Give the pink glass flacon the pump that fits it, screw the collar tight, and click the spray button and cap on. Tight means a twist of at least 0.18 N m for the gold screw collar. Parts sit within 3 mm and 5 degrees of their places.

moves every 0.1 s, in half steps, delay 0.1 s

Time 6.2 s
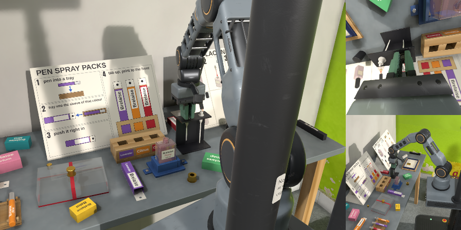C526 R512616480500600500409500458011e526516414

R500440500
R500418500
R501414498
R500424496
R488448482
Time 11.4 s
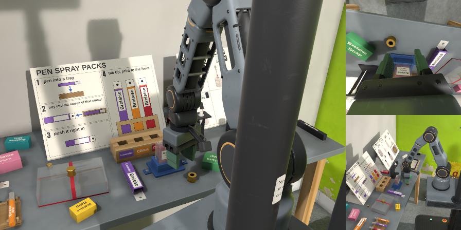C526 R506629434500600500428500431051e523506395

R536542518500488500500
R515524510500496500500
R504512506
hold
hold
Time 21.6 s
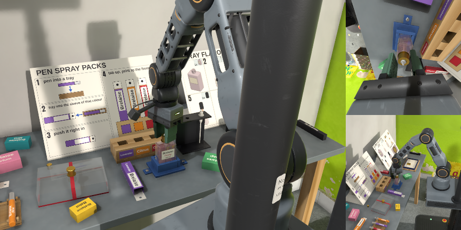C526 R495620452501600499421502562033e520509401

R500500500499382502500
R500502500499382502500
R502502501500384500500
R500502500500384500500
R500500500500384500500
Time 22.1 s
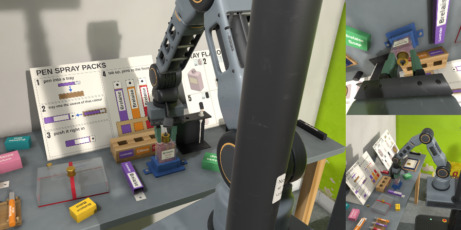C526 R495620452501600499408500462033e520509401

R500500500500384500500
R500500500500384500500
R500502500500384500500
R500502500500384500500
R500502500500384500500
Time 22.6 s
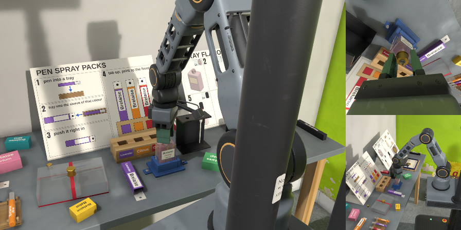C526 R495621452501600500488500401033e519509401

R500502500500382500500
R500502500500384500500
R500500500502392501467
R500500500502430501500
hold
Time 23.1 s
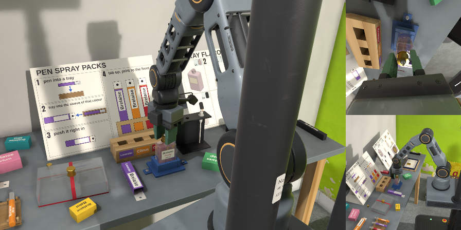C526 R495621452500600500580500439033e519509401

hold
hold
hold
hold
hold
R500500500500546500500
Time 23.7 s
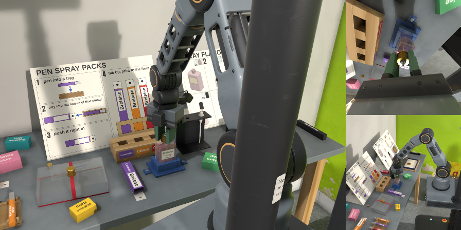C526 R495621452500600501586500449025e520509401

R500500500499594502500
R500500500499614502500
R502500501497616501500
R501502498497616501500
R501502498498616499500
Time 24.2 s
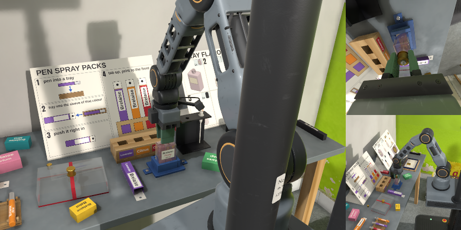C526 R495621453500600501528501404025e520509401

R501502498498616499500
R501502498499616502500
R501502498499618502500
R501502498497618501500
R500502500497616501500
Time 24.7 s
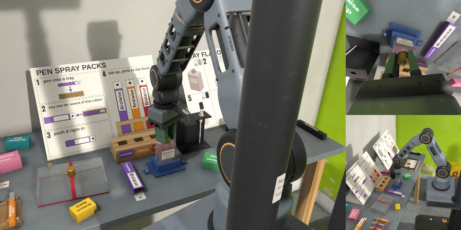C526 R495621453500600501430500428025e520509401

R500502500500616500500
R498502499500616500500
R498502499500616500500
R498502499499616502500
R498502499499618502500
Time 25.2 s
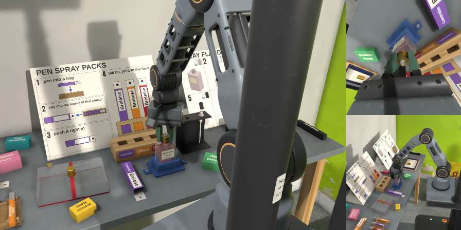C526 R495621453500600500403500525025e519509401

R500502500499616502500
R498502499500616500500
R498502499500616500500
R498502499499616502500
R500502500499618502500
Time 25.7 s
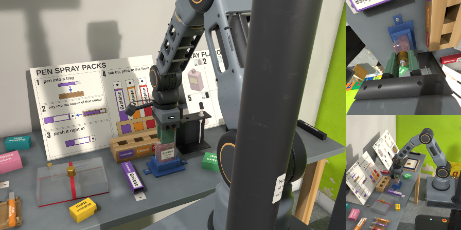C526 R495621453500600500475500597025e519509401

R500502500499618502500
R500502500500618500500
R498502499500608500500
R498502499500568500500
R498500499500526500500
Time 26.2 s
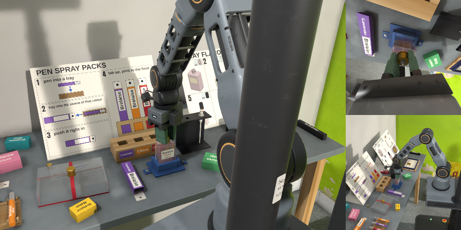C526 R495622453500600500571500570025e519509401

hold
hold
R500502500499500502514
R500502500499500502509
hold
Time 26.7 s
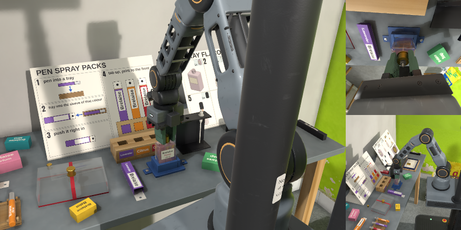C526 R495622453500600501579499562025e519509401

hold
hold
hold
R500498500500492500500
R500498500500454500500
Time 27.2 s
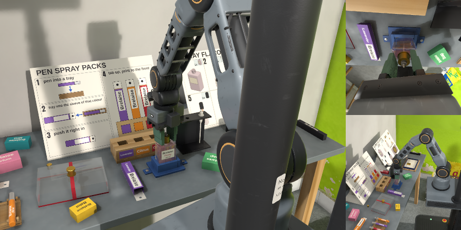C526 R495622452500600500579500562034e519510401

R500500500501410498500
R500500500501388498500
R500500500500384500500
R500500500500384500500
R500500500501384498500
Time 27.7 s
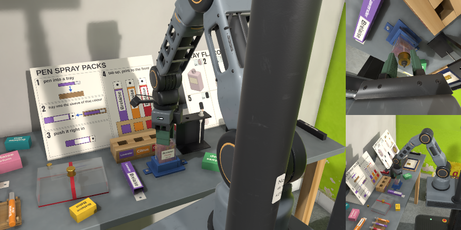C526 R495622452500600500515500599034e519509401

R500500500501384498500
R500500500500384500500
R502500501500384500500
R500500500501384498500
R500500500501382498500
